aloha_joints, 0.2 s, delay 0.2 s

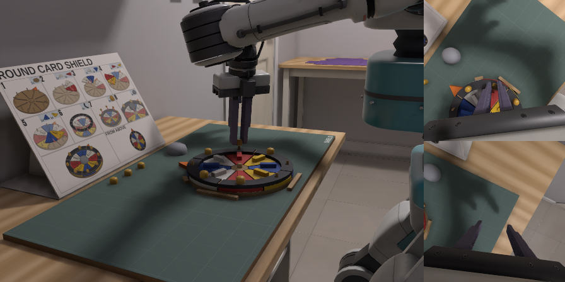R joints 94 43 -107 79 -84 78 19, 540 -291 104, -1 0 -100, 27 -96 0, 71. L joints 75 11 -88 93 -110 84 38, 431 -38 67, 9 -9 -99, -70 -72 0, 17. Torso joints 309. Base. Camera 66 874 359, 42 -86 -29, -90 -43 -2
[1.301, 0.188, -1.543, 1.623, -1.913, 1.461, 0.665, 0.13, 1.649, 0.758, -1.861, 1.379, -1.466, 1.357, 0.326, 0.56, 0.309, 0.000, 0.000, 0.000]

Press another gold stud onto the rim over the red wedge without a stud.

[1.287, 0.187, -1.555, 1.615, -1.927, 1.446, 0.664, 0.00, 1.649, 0.758, -1.860, 1.379, -1.466, 1.357, 0.326, 0.56, 0.309, 0.000, 0.000, 0.000]
